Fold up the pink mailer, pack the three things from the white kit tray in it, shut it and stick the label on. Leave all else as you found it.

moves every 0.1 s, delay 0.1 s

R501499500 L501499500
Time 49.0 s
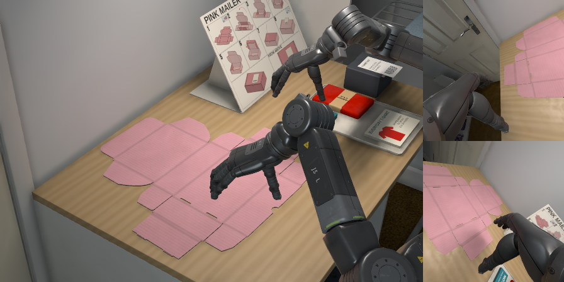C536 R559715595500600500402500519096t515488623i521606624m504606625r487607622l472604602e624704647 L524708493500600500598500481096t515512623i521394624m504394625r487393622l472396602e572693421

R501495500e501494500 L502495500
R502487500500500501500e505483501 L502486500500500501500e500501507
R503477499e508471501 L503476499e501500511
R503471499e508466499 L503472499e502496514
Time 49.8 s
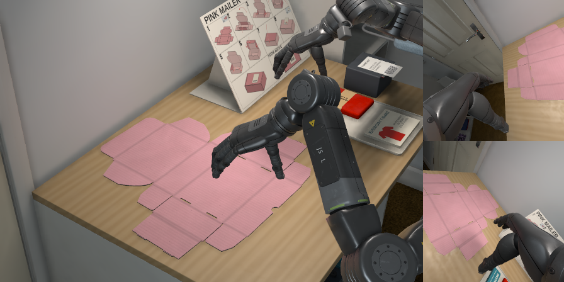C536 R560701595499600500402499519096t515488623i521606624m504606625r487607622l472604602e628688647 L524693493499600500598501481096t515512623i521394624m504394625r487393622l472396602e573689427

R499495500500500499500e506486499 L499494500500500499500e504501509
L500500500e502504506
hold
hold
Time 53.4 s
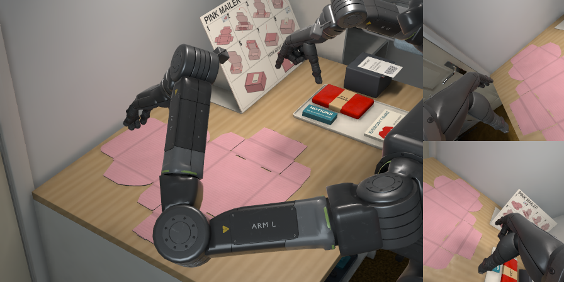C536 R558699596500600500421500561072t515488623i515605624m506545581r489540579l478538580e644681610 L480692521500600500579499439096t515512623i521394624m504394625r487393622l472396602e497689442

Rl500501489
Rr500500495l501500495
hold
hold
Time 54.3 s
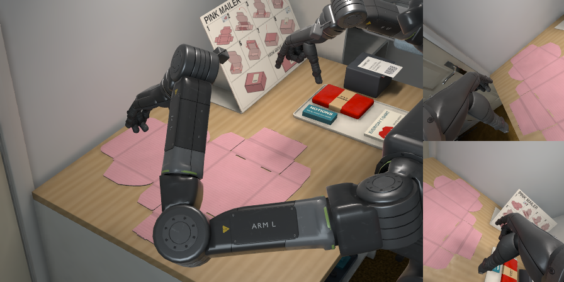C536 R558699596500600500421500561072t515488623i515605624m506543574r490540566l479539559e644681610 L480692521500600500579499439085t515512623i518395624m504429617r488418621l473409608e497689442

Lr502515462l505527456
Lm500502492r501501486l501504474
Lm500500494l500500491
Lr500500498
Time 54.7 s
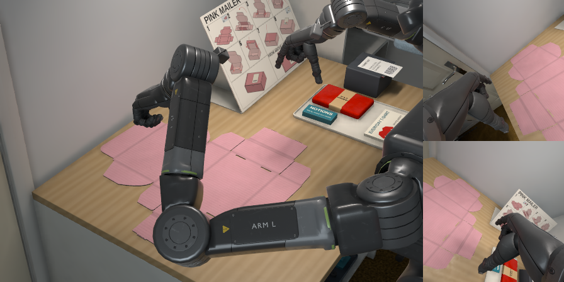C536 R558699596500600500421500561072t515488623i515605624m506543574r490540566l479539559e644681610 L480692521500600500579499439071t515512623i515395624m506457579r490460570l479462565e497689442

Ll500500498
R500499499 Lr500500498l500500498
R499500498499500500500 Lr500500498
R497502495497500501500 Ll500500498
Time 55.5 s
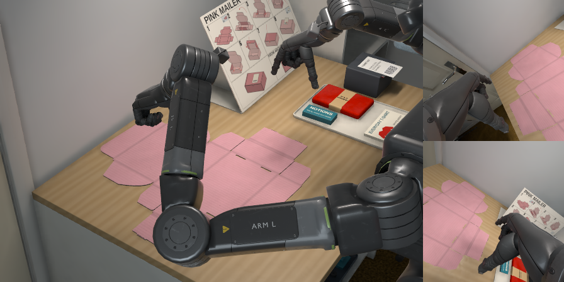C536 R554702590497599486421506561072t515488623i515605624m506543574r490540566l479539559e643682610 L480692521500600500579499439072t515512623i515395624m506456574r490460566l479462560e497689442

R482508471478501505500e494505499
R480508467474502505500e493506499
R478506463470504505500e492507498
R477503460465506504500e492509498
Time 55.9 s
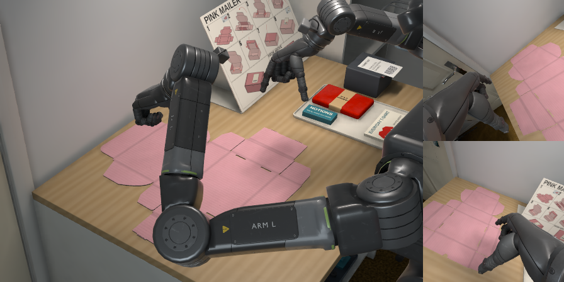C536 R547705578492591458421519558072t515488623i515605624m506543574r490540566l479539559e641684609 L480692521500600500579500439072t515512623i515395624m506456574r490460566l479462560e497689442

R476498460461508504500e492509498
R474494461457510503500e492509498
R471489464453513501500e490511497
R468484470450516498500e489512496
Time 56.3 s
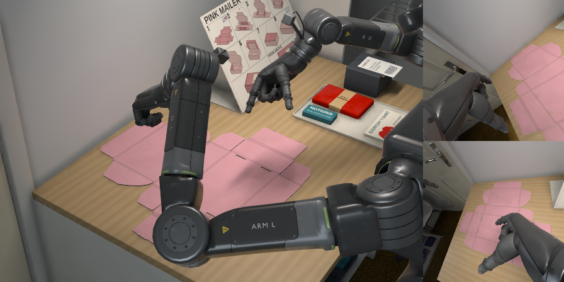C536 R534701559479548415428551546072t515488623i515605624m506543574r490540566l479539559e636688608 L480692521500600500579499439072t515512623i515395624m506456574r490460566l479462560e497689442

R466481479447519496500e489513496
R463480490444522493500e489513495
R460481503441525491500e489514495
R459484516440526489500e489514494
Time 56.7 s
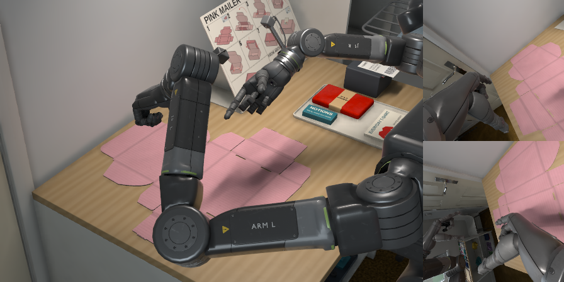C536 R521693553459491409442579519072t515488623i515605624m506543574r490540566l479539559e633692607 L480692521500600500579499439072t515512623i515395624m506456574r490460566l479462560e497689442

R461488529440527489500e490514494
R466489538442527490500e492511495
R474486543446526493500e495507497
R482482543451524495500e497503498
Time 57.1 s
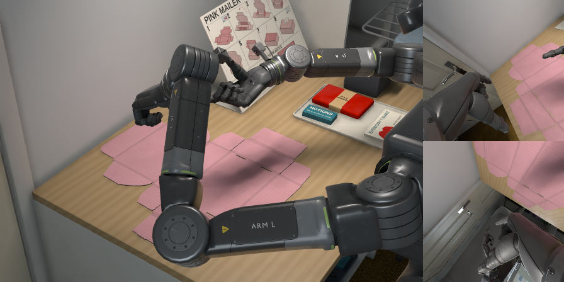C536 R504686567428444460453582469072t515488623i515605624m506543574r490540566l479539559e629697605 L480692521500600500579499439072t515512623i515395624m506456574r490460566l479462560e497689442

R491480543457523497500
R498481541461523497500e501496501
R503489539463522495500e502495503
R506499535465521491500e502495503
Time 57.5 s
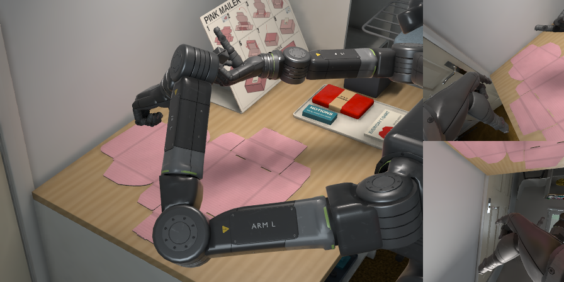C536 R500679586421442520443558443072t515488623i515605624m506543574r490540566l479539559e628697604 L480692521500600500579500439072t515512623i515395624m506456574r490460566l479462560e497689442

R509511530466519488500e502495502
R513518524468518485500e503494502
R517526518469517482500e502495502
R520531511470515479500e502495502
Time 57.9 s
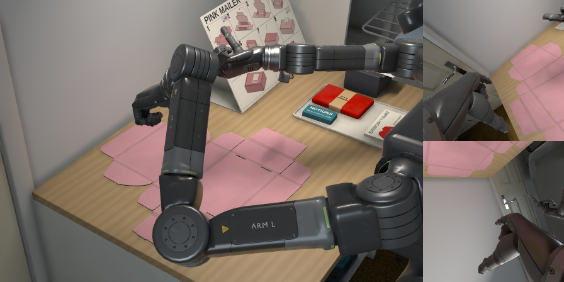C536 R504686600424476561435541436072t515488623i515605624m506543574r490540566l479539559e629694605 L480692521500600500579500439072t515512623i515395624m506456574r490460566l479462560e497689442

R523533504472513478500e501495502
R525533499473511477500e500495501
R524534495473510477500e497497500
R519532495470511478500e490500498
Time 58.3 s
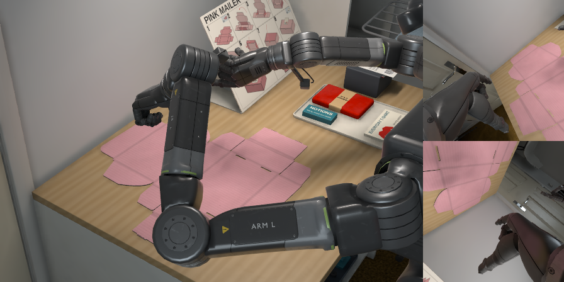C536 R513701602436524573436536432072t515488623i515605624m506543574r490540566l479539559e630693606 L480692521500600500579499439072t515512623i515395624m506456574r490460566l479462560e497689442

R508532497467513480500e481504495
R498529498466514483500e474508492
R491525498469514487500e472509490
R490522495471513489500e474509489
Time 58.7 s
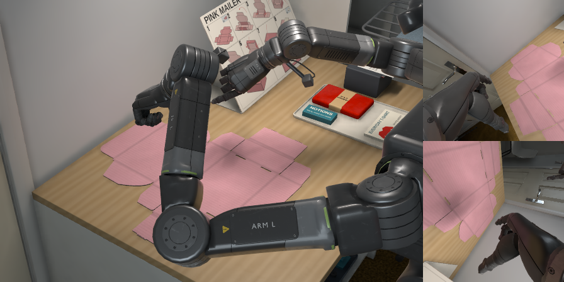C536 R516716601460568561432523430072t515488623i515605624m506543574r490540566l479539559e624694604 L480692521500600500579499439072t515512623i515395624m506456574r490460566l479462560e497689442

R491519493474512490500e476508489
R493516490475510491500e478508489
R494514488477509492500e481508489
R494512487479508493500
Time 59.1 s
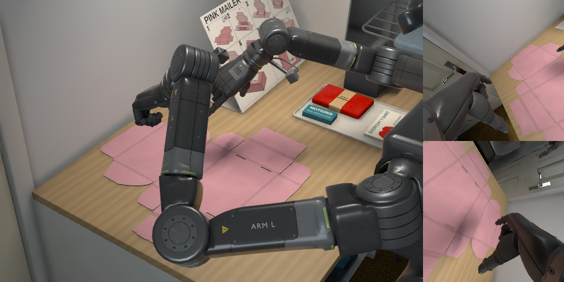C536 R514724597480591537424509436072t515488623i515605624m506543574r490540566l479539559e615697600 L480692521500600500579499439072t515512623i515395624m506456574r490460566l479462560e497689442

R495510488482506493500
R497508488484505494500
R498505489486504495500
R499504491489503496500
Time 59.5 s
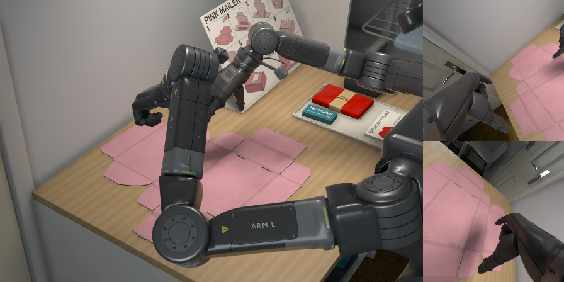C536 R512729590492599512419501442072t515488623i515605624m506543574r490540566l479539559e608700596 L480692521500600500579499439072t515512623i515395624m506456574r490460566l479462560e497689442

R499503492492502497500
R499502495494502498500
R500500497
hold
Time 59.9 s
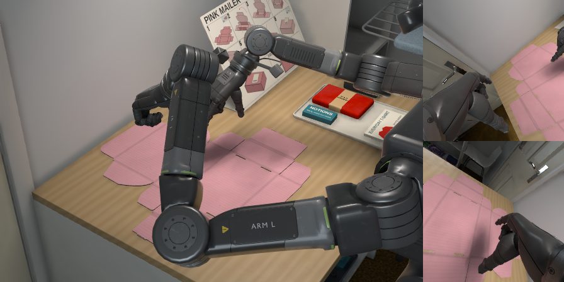C536 R511730588496600503417498444072t515488623i515605624m506543574r490540566l479539559e606700595 L480692521500600500579499439072t515512623i515395624m506456574r490460566l479462560e497689442

hold
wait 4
R502498499
hold
hold
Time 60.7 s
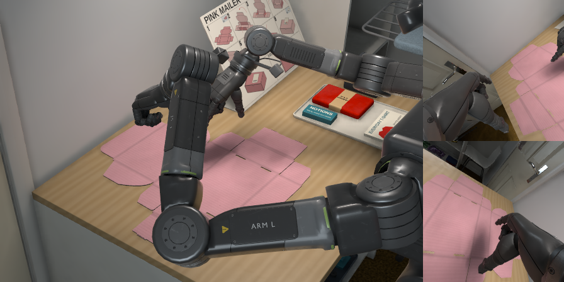C536 R512730587496600503417498444072t515488623i515605624m506543574r490540566l479539559e606700595 L480692521500600500579499439072t515512623i515395624m506456574r490460566l479462560e497689442

R501499500
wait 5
R501501499t500503501i500492502 L516514502501500501500t500497501i500508502
R501503499t500508502i500490502 L531529504t500492502i500514502
R501504500t500503501i500492502 L541539505501500502500t500489501i500516497
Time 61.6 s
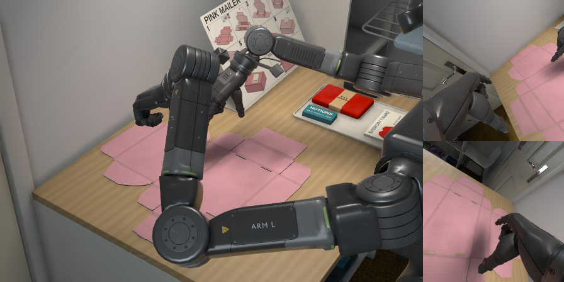C536 R512730588496600503417498444070t515488623i515604624m506543574r490540566l479539559e606700595 L481693521500600500579500439070t515512623i515396624m506456574r490460566l479462560e497690442

R501504500t500514503i500484502m500500498r500500498l500500499 L541537505501500502500t500488500i500512493
R501504500t500504500i500499500m501500500r500500501l501500500 L541538505501500502500t500491498i500509489
R501505500i500503499r500500501 L540537505501500501500t500491493i500504492
R501504500m500500501l500500501 L540538505502500501500t500491489i500504492
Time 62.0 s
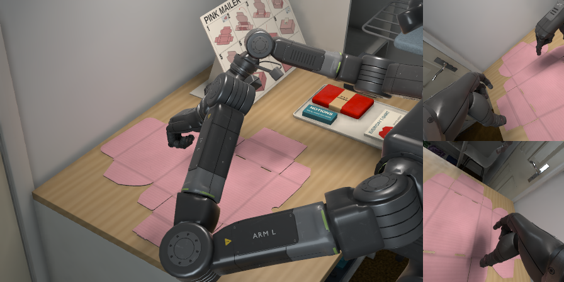C536 R512733587496600503417498444051t515500626i515589627m506543573r490540565l479539559e607702594 L497709523497600502579503439047t515498624i515416618m506456574r490460566l479462560e500700441

R501504499t500507501i501491501m500500499r500500499l500500499 L540538505502500502500t500496493
R501504499t500500499i500501500m499500500r500501500l500500501 L540538504t499496492
R501505500t500505500i500495500m500500499r500500499l500500499 L541537505501500502500t499498499i500502499l500499499
R501505500t500496499i500506499m500500501r500500501l500500501 L540537505t500494499i501505499m500500498r500499498l500499498e514523509
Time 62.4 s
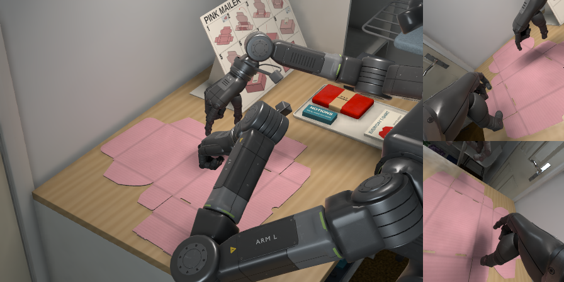C536 R512735587496600503417498444050t515502625i516590627m506543574r490540566l479539559e607702594 L513724526495600504579507439036t515489614i515420610m506456574r490460566l479462560e505711443

R501504500i500504499 L540538505501501502500t500499498i500501500m500500501r500499500l501500500e515523509
R500504499 L539537505502501502500t501500496i500498500m500500501e517523509
R496507497 L537536505t500501497m500500501r500500501l500500501
R483515490 L527529506
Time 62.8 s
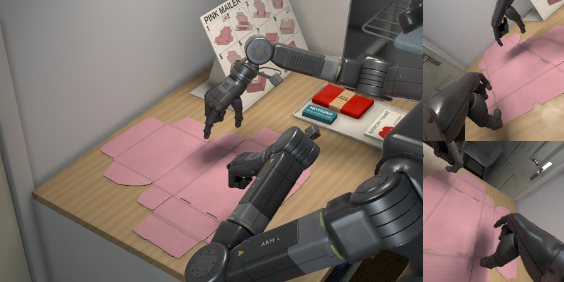C536 R512737588496600503417498444056t515498625i515595625m506543574r490540566l478539560e607704594 L528740528492600506578510439032t515486611i516422610m506456574r490459566l479461559e511720447

R469523482 L515522508
R461528477 L508518509
R461527478 L506516508
R475518486 L505510505
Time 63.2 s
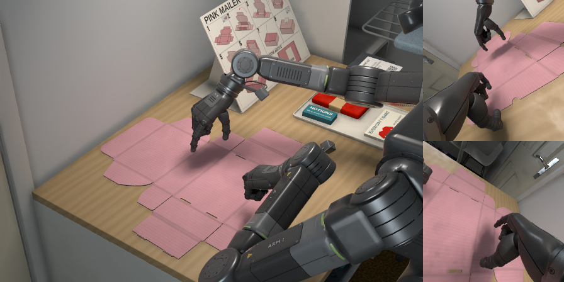C536 R502745582496600503417498444057t515498624i515596625m506543575r490540567l478539560e598705586 L536750532492599506578510439033t515486610i515420610m506456574r490459566l478461560e517726450

R491506494 L503503502
hold
hold
hold
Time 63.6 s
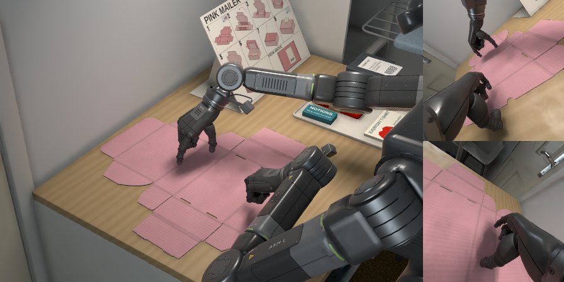C536 R495750578496600503417498444057t515498624i515596625m506543575r490540567l478539560e591704581 L537753533492599506578510439033t515486610i515420610m506456574r490459566l478461560e518728451

L500499499
hold
R500498499 L500498498
hold
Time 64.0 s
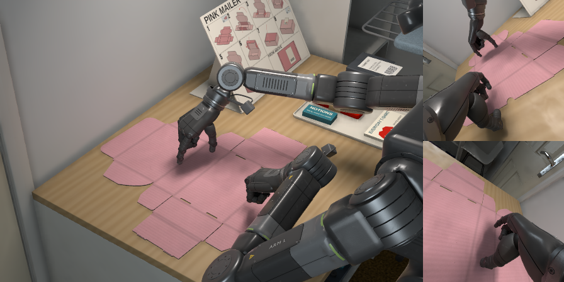C536 R495750578496600503417498444057t515498624i515596625m506543575r490540567l478539560e591705581 L537753533492599506578510439033t515486610i515420610m506456574r490459566l478461560e518728451

hold
hold
R501509499
R502518498 L501500500
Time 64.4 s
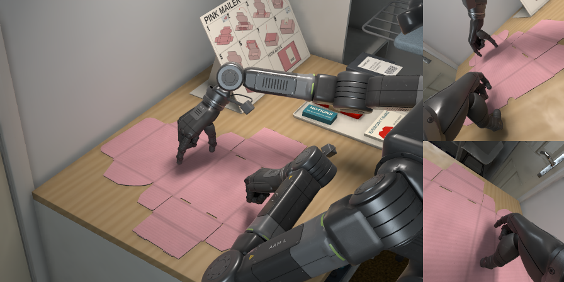C536 R495750578496600503417498444057t515498624i515596625m506543575r490540567l478539560e591704581 L537753533492599506578510439033t515486610i515420610m506456574r490459566l478461560e518727451

R503520498 L501503500
R502513499 L501506500
R501509500 L500509500
R502511500 L500509500
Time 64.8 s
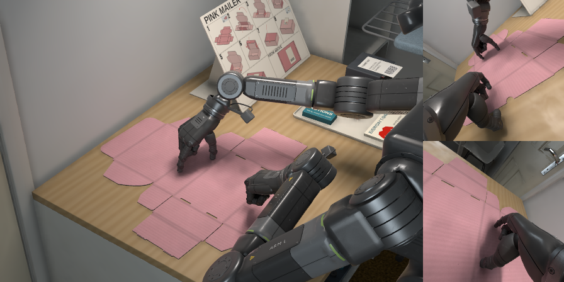C536 R495756578496600503417498444058t515497624i515596625m506543575r490540567l478539560e591707579 L537754533492599506578510439033t515486610i515420610m506456574r490459566l478461560e518728450

R502511501
R503511502 L500502501
Rt500504501
hold
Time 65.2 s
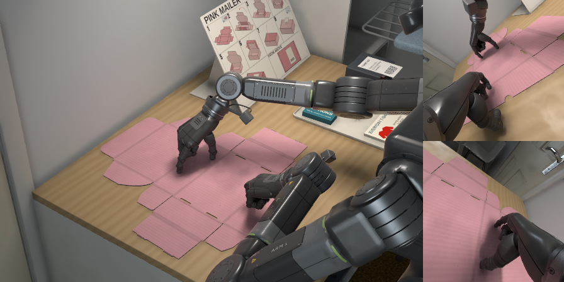C536 R495757577496600504417499444060t515495624i515596625m506543575r490540567l478539560e590706578 L537757533492599506578510439033t515486610i515420610m506456574r490459566l478461560e519729449

Rt500505501
hold
Rt500505501
Rt500506501 L500499502e498497503
Ri499499501 L500499503
Rt500506501
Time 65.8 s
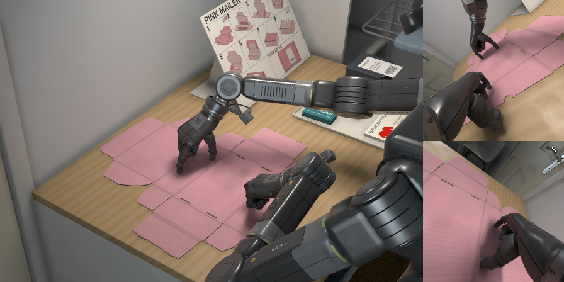C536 R495757577497600504417500444059t515496624i515597625m506543575r490540567l478539560e590706578 L537756533492599506578510439033t515486610i515420610m506456574r490459566l478461560e518728450

Ri499498500
Rt500505501i500499500
Rt500508501i500495501m500500499r500500498l500500499
R503512502t500514502i500489502m500500497r500500497l501500497 L499501501
R503513502t500514501 L498504502
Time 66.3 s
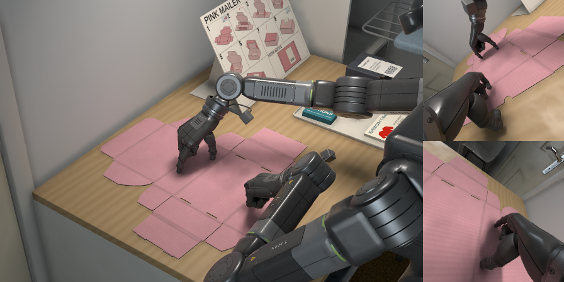C536 R495757577497600504417500444059t515496624i515597626m506543574r490540566l478539560e590706578 L537756533492599506578510439033t515486610i515420610m506456574r490459566l478461560e518728450

R503515502t500515501i500488501m500500497r500500497l501501497 L496507503
R503517502t500517501i501487501m500500497r500500497l501500497 L496508504
R503518502m500500497r500500497l501500498 L495507505
Rt500516502i501490501m500500497r500500497l500500498 L494504505
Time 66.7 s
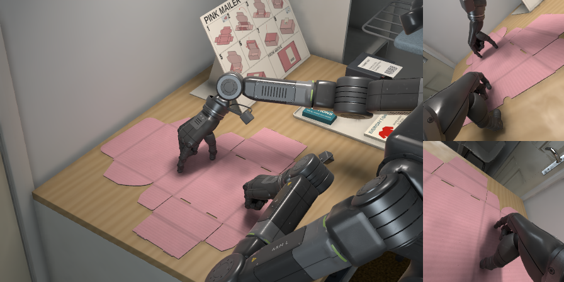C536 R495756577496600504417499444058t515496624i514594626m506543570r490540562l479540556e590707578 L536759534492599506578511439033t515486610i515420610m506456574r490459566l478461560e518728450

Rt500514502i501492501m500500497r500500497l500500498 L493501506
Rt500512502i501494501m500500497l500500498 L492500507
Rt500511501i501495500m500500497r500501498l500501498 L494500506
Ri501495501
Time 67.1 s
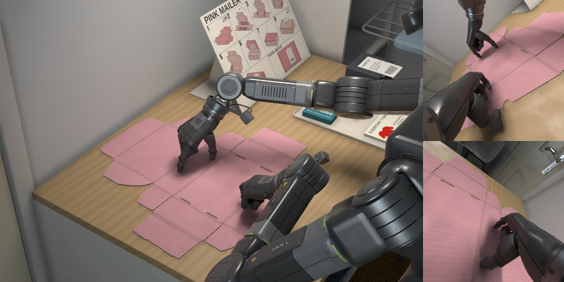C536 R495756577496600504417499444058t515496624i515593626m506543567r490540559l479540553e590707578 L534760536492599506578510439034t515487610i515420610m506456574r490459566l478461560e518728450

Rt500513501i501494501m500501498r500501499l500501499
Rt500511501i501495501r500501499l500501499 Lt501498499
Rt500509501i501497500r499502499
Rt500507501i501498500m500500501r499501500l500500501 L497499503
Rt500506501i501499500m500500503r500500502l501499502 L495492504502499502500t501497498
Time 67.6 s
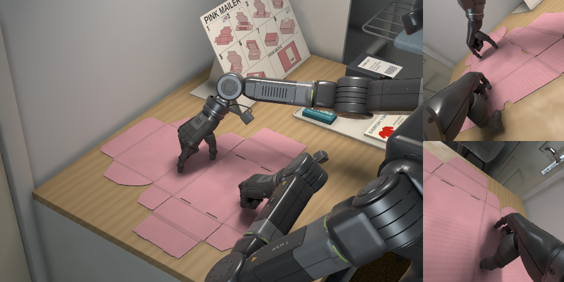C536 R495756577496600504417499444059t515495624i515594626m506544564r490542557l478541552e590707578 L534760536492599506578510439035t515488610i515420610m506456574r490459566l478461560e518728450

Rt500506501m500500504r500499503l501499503 L494484505503499504500
Rt500505501i501500500m500499504r500499503l501499503 L494476505504499505500t501496498
Rm500499503r500500503 L494472505505500506500t501495498e493491507
Rt500504501m500500503r500500503l500499502 L493469506505500506500t501494497e492489508
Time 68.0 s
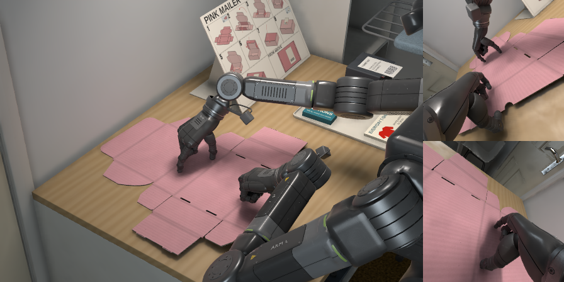C536 R495756577496600504417499444058t515495624i514594625m506544568r490541560l479540555e590707578 L533753537487599510578516439037t515490610i515420610m506456574r490459566l478461560e517727451

Ri500501500l500500502 L491466508505500506500t501493497e492488510
Ri501501500m500500502r500499502l500500502 L488462510505499506500t501493497e492487513
Rm500500502 L486460513504499505500e491484515
Rt502503501r500500501 L482457515504499505500t502494497e490481516
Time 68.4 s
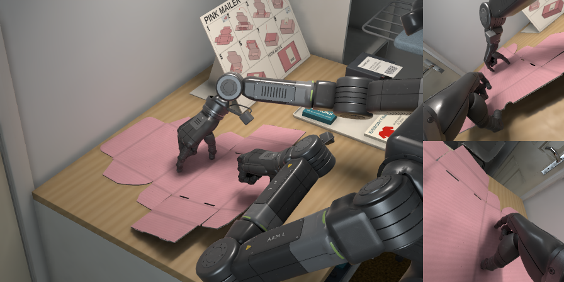C536 R495757577496600505417499444059t513495624i513594625m506544571r490540563l479540557e590706578 L530739538480597516576525440035t516488609i515420610m506456574r490459566l478461560e514723454

Rr500500501 L478455519504500504500t502494498e489478517
Rm500500501l500500501 L473455522e489476517
L471460524e490476517
L476471521t502497500e493481513
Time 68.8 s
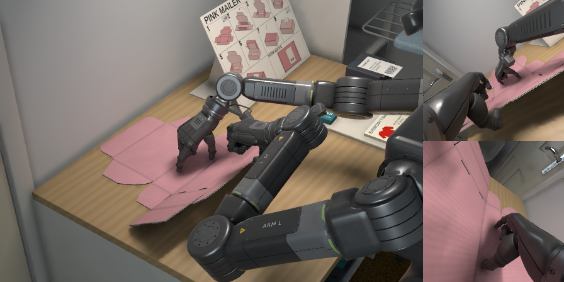C536 R495757577496600505417499444059t513495624i513594625m506544573r490540564l478540558e590707578 L522722545476595519575530441031t516484607i515420610m506456574r490459566l478461560e510715461

L487486512t499501502
L505506496t498504502
Ri500501500 L519523484t498504502
L527536478
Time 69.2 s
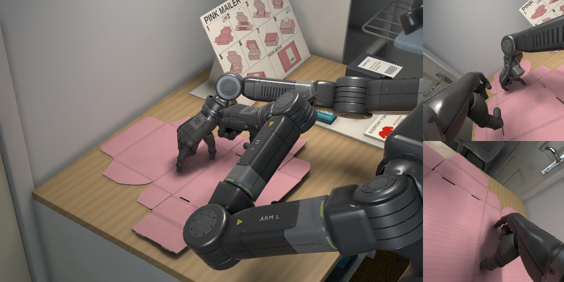C536 R494757578496600504417499444059t514495624i515594625m506544573r490540564l478540559e590707578 L520719547476595519575531441031t516485609i515420610m506456574r490459566l478461560e508710464

L527540479
L524541481e511521483
L521541484e510518484
L517542487e510517483
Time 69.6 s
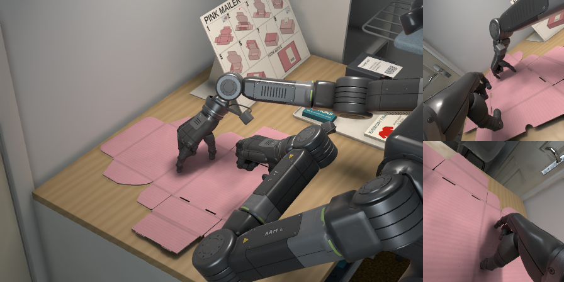C536 R495757577496600504417499444059t514495624i514594625m506544573r490540564l478540559e590707578 L530734539476595519575531442033t515486609i515420610m506456574r490459566l478461560e513720457

R505517502r500500501 L512543490e511517483
R503512503t502503500i501502500m500500501 L504541494e508513482
R503506504l501499501 L498538497e505509483
R509494501498497500500m500500501r500500501 L488528502e501502487
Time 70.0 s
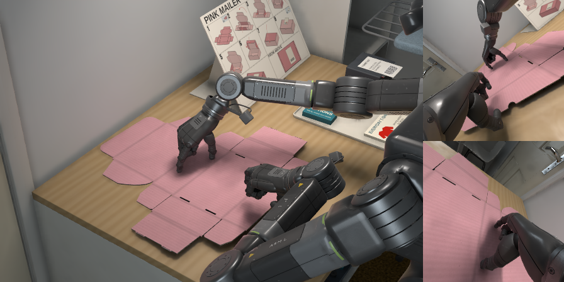C536 R495757578496600504417499444059t514496624i515595625m506544573r490540565l478540559e590706578 L534751535476595519575531441033t515486609i515420610m506456574r490459566l478461560e517726450

R517483497498494500500 L481517507e497497492
R524478493498489500500t500500501 L486505507
R530483491498485498500
R533489490498482497500
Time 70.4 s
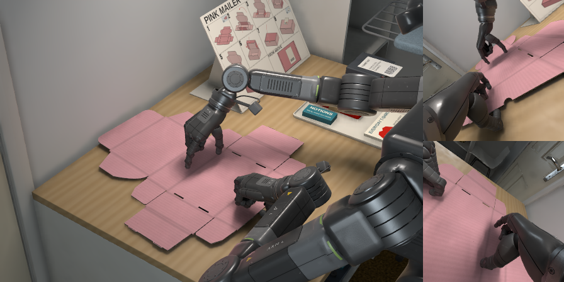C536 R501751577497600502424499436058t515497624i515596625m506544574r490540566l479539560e595707583 L529757537476595519575531441033t515486609i515420610m506456574r490459566l478461560e516726447

R533492490498483497500
R536497487499488498500 L500500499
R539503484499493499500e532513514
R532512486
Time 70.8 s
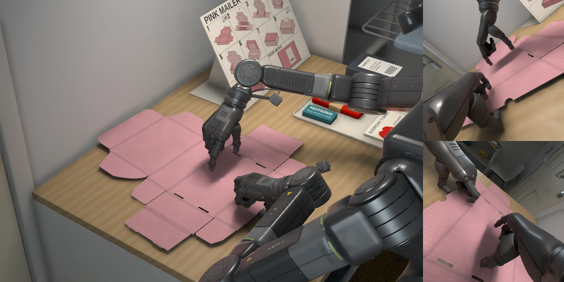C536 R515749572499600501438500422058t515497625i515596625m506544574r490540566l479539560e602709587 L529757537476595519575531441033t515486609i515420610m506456574r490459566l478461560e516726446

R519519491
R507520496
R502518498
R501515499
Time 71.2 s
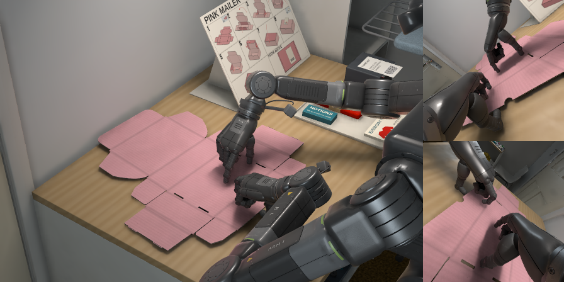C536 R522756569500600500439500421058t515497625i515596625m506544574r490540566l479539560e610714589 L529757537476595519575531441033t515486609i515420610m506456574r490459566l478461560e516726446

R501514499
R502515500t500503501i500496501
R502515501500500499500t500509501i500492501m500500498r500500497l500501498
R502515501t500510501i500491501m500500497l501500497
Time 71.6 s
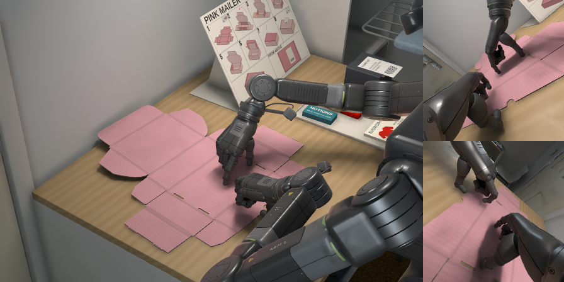C536 R522757569499600500439499421059t515495624i515595626m506544574r490540565l479539559e610715589 L529757536476595519575531441033t515486609i515420610m506456574r490459566l478461560e516726446

Rt501513501i501489501m500500497r500500497l501500497
Rm500500497r500500497l501500497
Rt501512502i501491501m500500497r500500497
Rt500510502i500493501m500500497r500500497l500500498
